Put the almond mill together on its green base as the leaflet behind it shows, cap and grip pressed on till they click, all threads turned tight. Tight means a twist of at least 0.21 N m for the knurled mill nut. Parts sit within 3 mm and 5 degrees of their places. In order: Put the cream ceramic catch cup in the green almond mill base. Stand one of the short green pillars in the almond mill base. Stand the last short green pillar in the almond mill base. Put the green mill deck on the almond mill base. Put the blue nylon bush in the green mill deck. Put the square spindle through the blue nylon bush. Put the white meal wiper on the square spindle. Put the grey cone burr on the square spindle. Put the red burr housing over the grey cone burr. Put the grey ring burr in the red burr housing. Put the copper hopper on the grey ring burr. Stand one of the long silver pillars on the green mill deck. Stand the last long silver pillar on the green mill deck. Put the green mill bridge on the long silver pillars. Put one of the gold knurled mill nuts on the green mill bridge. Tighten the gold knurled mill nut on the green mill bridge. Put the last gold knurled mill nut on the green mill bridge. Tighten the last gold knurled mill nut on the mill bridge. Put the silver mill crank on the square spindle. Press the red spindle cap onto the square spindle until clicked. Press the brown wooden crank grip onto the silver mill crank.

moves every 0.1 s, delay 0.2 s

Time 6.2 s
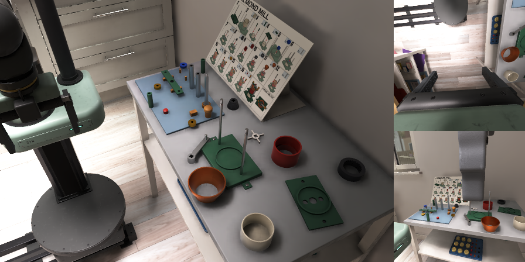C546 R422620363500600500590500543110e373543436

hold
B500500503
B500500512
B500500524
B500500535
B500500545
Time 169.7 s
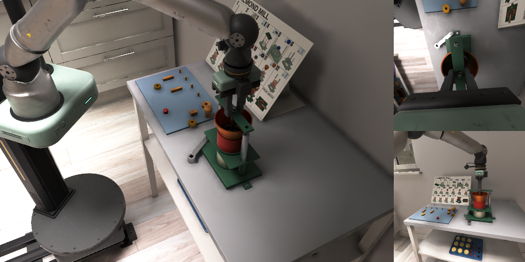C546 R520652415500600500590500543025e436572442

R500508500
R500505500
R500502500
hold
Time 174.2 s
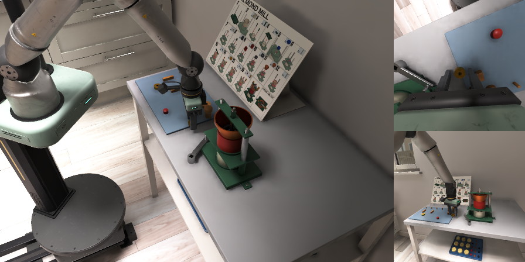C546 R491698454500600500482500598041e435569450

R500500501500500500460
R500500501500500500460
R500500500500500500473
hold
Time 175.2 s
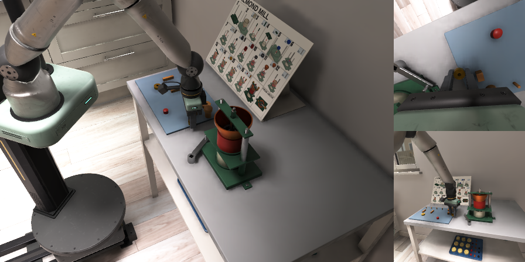C546 R491696454500600500482501598027e434568450

R508454488500490500500
R512450482500485501500
R514449478500482501500
R515449477500481500500
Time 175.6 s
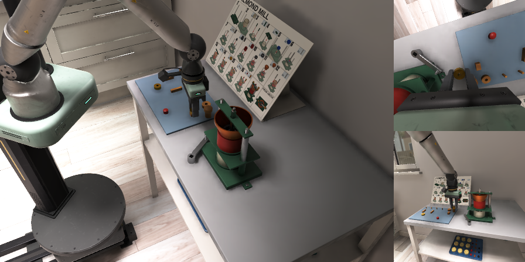C546 R495677449500600499467501595027e425561446

R516449477500481500500
R516450477500481500500
R516454476500480500500
R517459474500478500500
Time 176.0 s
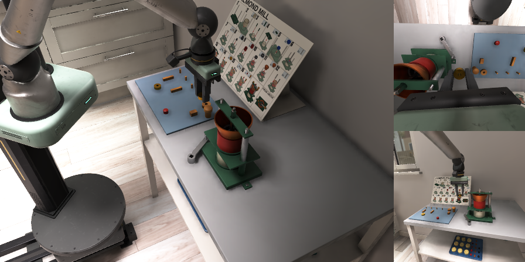C546 R501654439500600500441500581027e419558441

R520472469500475500500
R523485466500472500500
R525495463500470500500
R525499462500468500500
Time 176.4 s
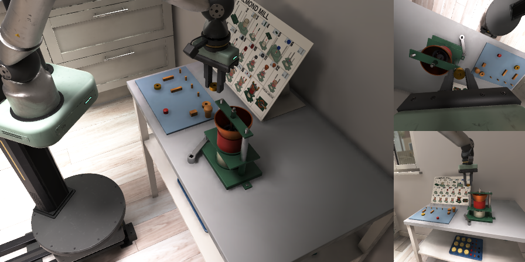C546 R510641426500600500415500553027e422561434

R525501461500468500500
R525502462500469500500
R522507467500472499500
R518513473500477499500
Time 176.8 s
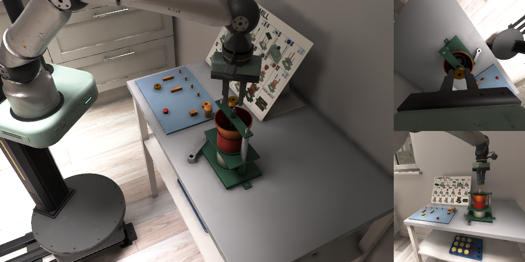C546 R521640409499600500400499507027e433575424

R512516483500485499500
R506518492499493500500
R501513498499498500500
R500507500
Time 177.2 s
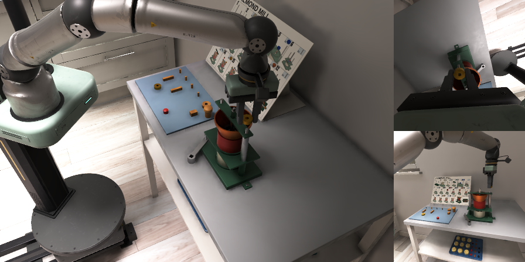C546 R527647400500600500402500482027e439584420

R500503500
hold
hold
hold
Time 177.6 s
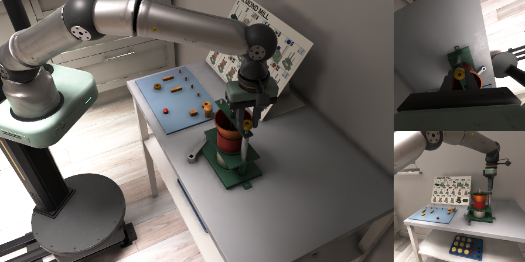C546 R527649400500600500402500482027e439584419

hold
R500500500
R500501500
R501503500
R501505499
R500506499
R500506500
R500504500
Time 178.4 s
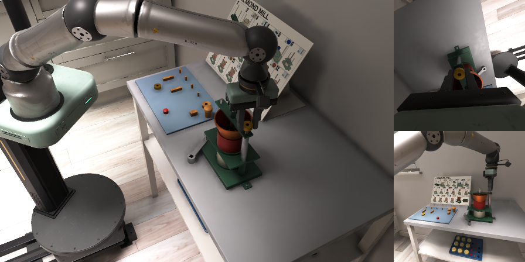C546 R527651400500600500402500482027e439585419

R500503500500502500500
R500501500500512500500
R500501500500525500500
R500501500500540500500
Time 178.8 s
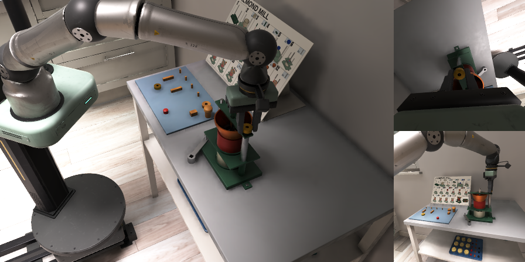C546 R527652400500600500401500486027e439585419

R499501500500551500500
R499501500500556500500
R500501500500557500500
R500501500500557500500
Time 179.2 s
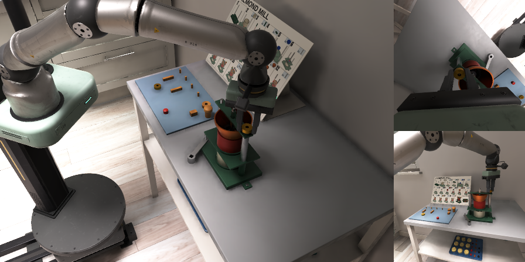C546 R527652400500600500413500549027e440584423

R500501500500557500500
R500501500499557500500
R500501500500557500500
R500501500500557500500
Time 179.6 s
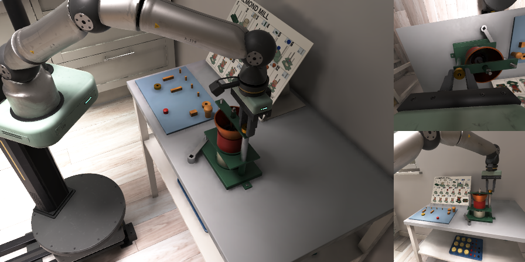C546 R527652400500600500483500598027e441583427

R500501500500557501500
R500501500500557500500
R500501500499557500500
R500501500500557500500
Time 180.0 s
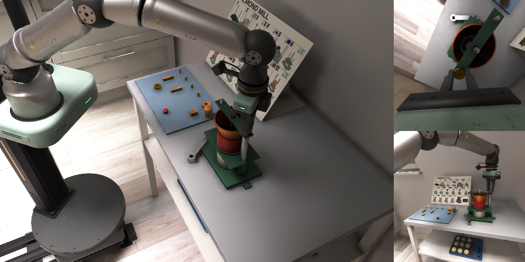C546 R527652401500600500565500576026e442583431

R500501500500557500500
R500501500500557500500
R500501500500557500500
R500501499500557500500
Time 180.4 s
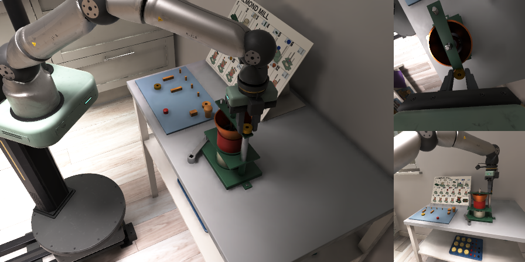C546 R527653401500600500600500498026e444583435

R500501499500557500500
R500501499500557500500
R500501499500555500500
R500501499500545501500
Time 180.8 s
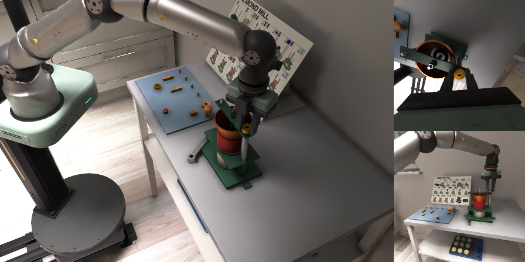C546 R527653401501600500562500422026e446584439

R500501499500532501500
R500501500500517500500
hold
hold
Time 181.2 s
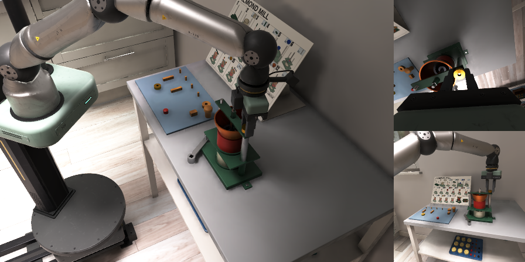C546 R527653401500600500507500400026e447585441

R500501499500500500510
R500501499500500500508
hold
R500500501
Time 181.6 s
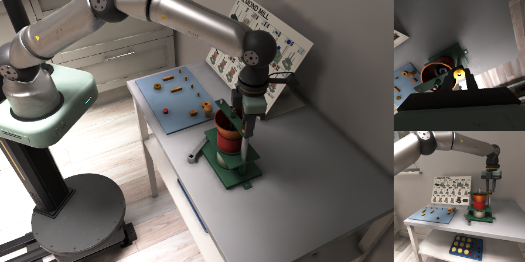C546 R527653400500600500505500400036e447586441

R500500501499498500500
R500500500500488500500
R500499500500475500500
R500499499500461500500
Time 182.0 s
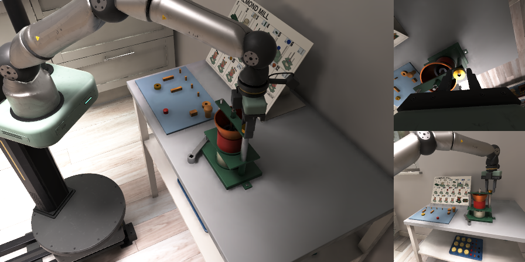C546 R527653401500600500509500400034e447585441

R500499501500450500500
R500500500500446500500
R499500500500446500500
R500500500500445500500
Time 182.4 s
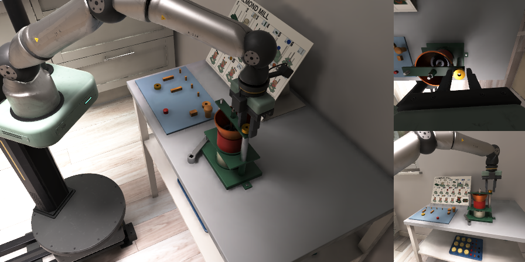C546 R527653400500600500567500426034e445584438

R500500500500445500500
R500500500500445500500
R500499500500445501500
R500499500500445501500
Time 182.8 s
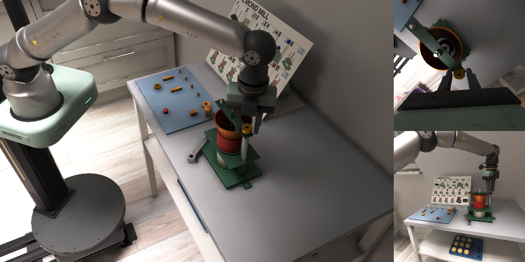C546 R527653400500600500600500501034e444583434

R500500500501445500500
R500500500501445500500
R500500500500445500500
R500501500500445500500e496500488
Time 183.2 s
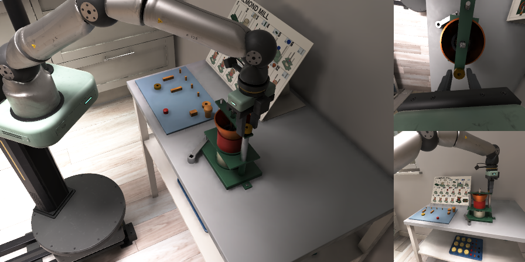C546 R527652400500600500565500576034e442583430

R500500500500445500500
R500500500500445500500
R500500501500445500500
R500500500500445500500
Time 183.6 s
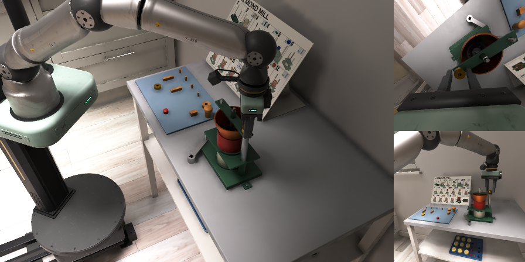C546 R527653400500600500486500599034e441583425

R500501500500445500500
R500501500500446500500
R500500500500445500500
R500500500500445500500
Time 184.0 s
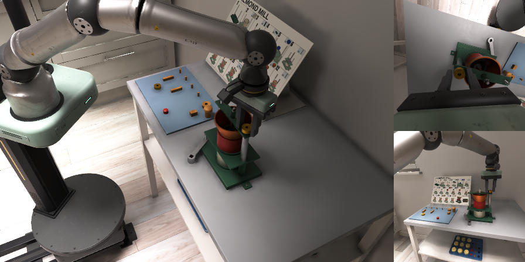C546 R527653400500600500416500555034e440584422

R500500500500447500500
R500500499500457500500
R500500500500469500465
R500500500500483500500
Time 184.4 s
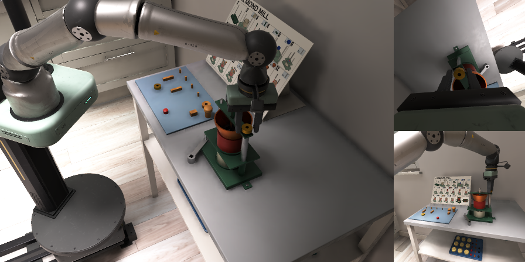C546 R527653400500600500403500477034e439585418

hold
hold
R500500500500503500500
R500500500500512500500
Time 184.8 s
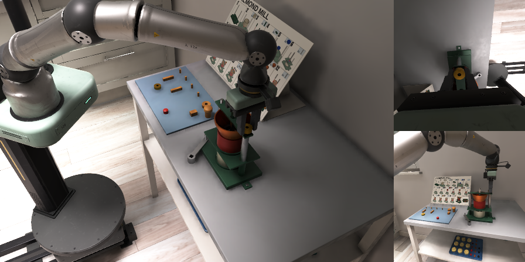C546 R527653400500600500410500456026e439586418

R500500500500524500500
R500500500500539500500
R500500500500550500500
R500500500500554500500
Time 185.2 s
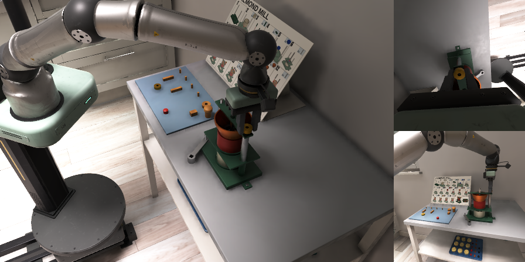C546 R527653400500600500402500482026e439585419

R500500500500555500500
R500500500500555500500
R500500500500555500500
R500500500500555500500
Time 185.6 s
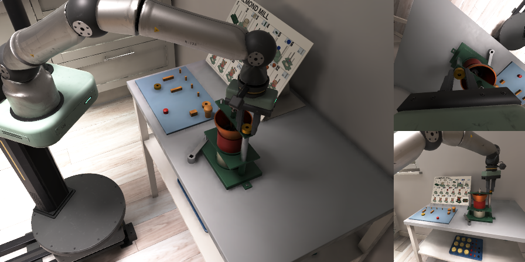C546 R527653400500600500421500561026e440584423

R500500500500555500500
R500500500500555501500
R500500500500555500500
R500500500499555500500
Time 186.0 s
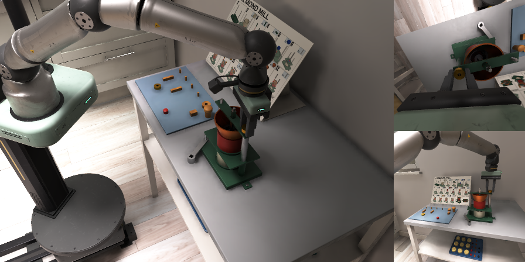C546 R527653400500600500494500600026e441583427

R500500499500555500500
R500500499500555500500
R500500499500555500500
R500500499500555500500
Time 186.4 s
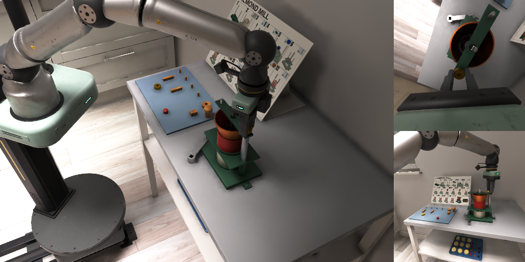C546 R527653401500600500571500571026e443583431

R500500499499555500500
R500500499499555500500
R500500499500555500500
R500500499500555500500
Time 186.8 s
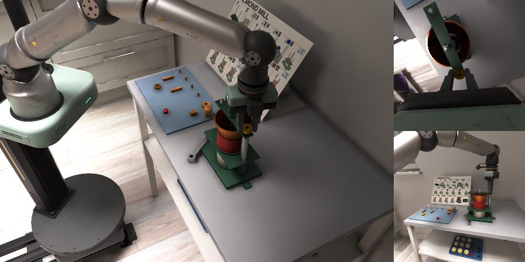C546 R527653401500600500600500493026e444583435

R500500499500555500500
R500500499500555501500
R499500499500553501500
R499500499499543500500
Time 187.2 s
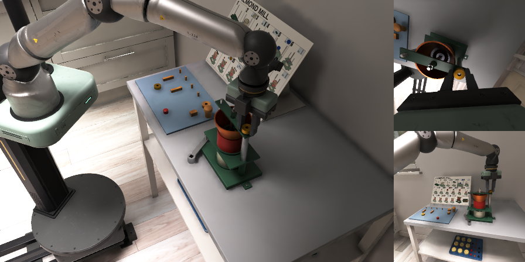C546 R527653401500600500561500421026e446585439

R499500499499531500500
R499500499500517500500
hold
hold
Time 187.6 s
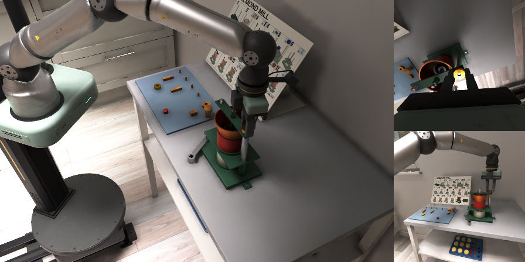C546 R527653400500600500507500400026e447585441

R499500500500500501510
R499500500499500501508
R500500500500499500500
R500500500
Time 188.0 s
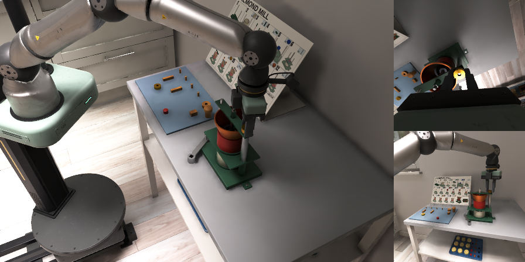C546 R527653400500600500505500400036e447585441

R500501499500498500500
R500500500500488500500
R500500501500475500500
R500500500500461500500
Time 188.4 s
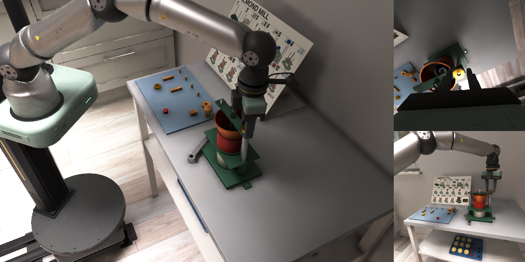C546 R527653400500600500509500400034e447585441

R500500500500451500500
R500500500500446500500
R500500500500445500500
R500500500500445500500
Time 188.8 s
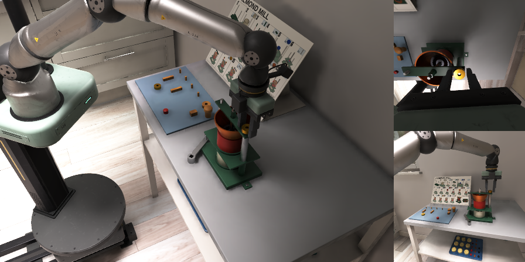C546 R527653400500600500566500425034e445584438

R500500500500445500500
R500500500500445500500
R500500500501445500500
R500500500500445501500
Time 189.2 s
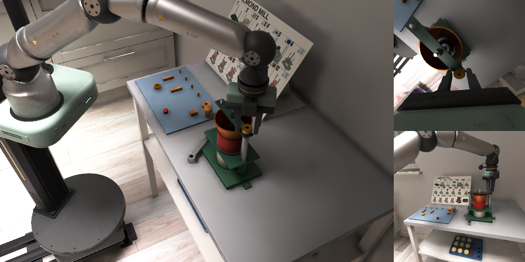C546 R527653400500600499600500501034e444583434

R500500500500445500500
R500500501500445500500
R500499500500445500500
R501500500500445500500
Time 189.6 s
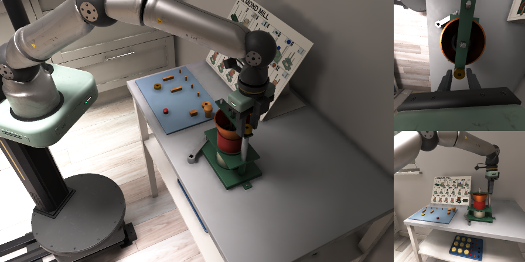C546 R527653400500600500565500576034e442583430

R500500500500445501500
R500500500500445501500
R500500500500445500500
R500501500501445500500
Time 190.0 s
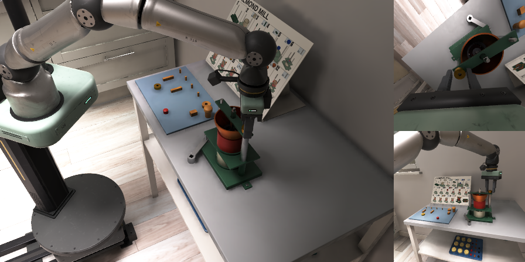C546 R527653400500600500486500599034e441583426

R500500500500445500500e496503487
R500500500500445500500
R499500500500445500500
R500500501500445500500
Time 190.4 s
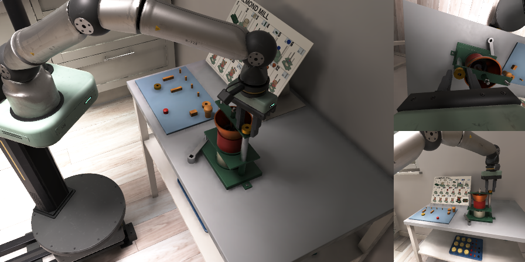C546 R527653400500600500416500554034e440585421

R500500500500447500500
R500500499500457500500
R500500500500470500465
R500500500500484500500
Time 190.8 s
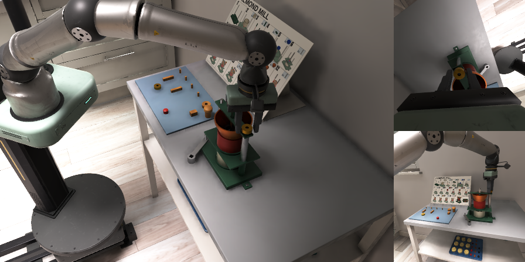C546 R527653400500600500403500476034e439585418

hold
hold
R500501500500502500500
R500501500500512500500
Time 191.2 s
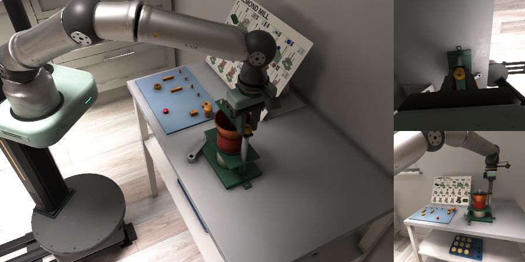C546 R527653400500600500410500457026e438586417

R500501500500524500500
R500501500500539500500
R500501500500550500500
R500501500500554500500
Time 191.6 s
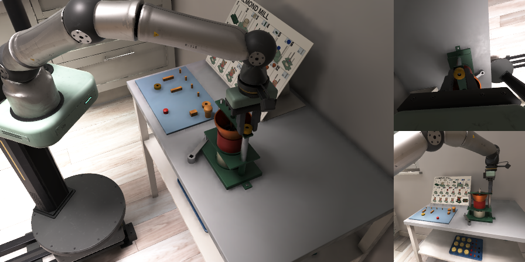C546 R527653400500600500402500482026e439585419

R500501500500555500500
R500501500500555500500
R500501500500555500500
R500501500500555500500
